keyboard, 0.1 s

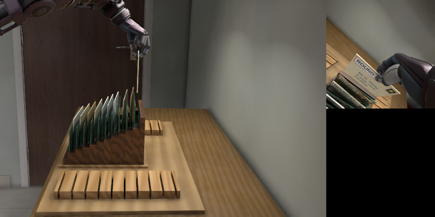R -73 169 1278, 5 100 -2, 99 -4 10, 0, tips 12 34 104, 19 46 105, 4 45 105, -8 35 47, -18 35 42. Base. Camera 521, 1 26 96, 100 -4 0

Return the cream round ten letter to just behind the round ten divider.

> f3
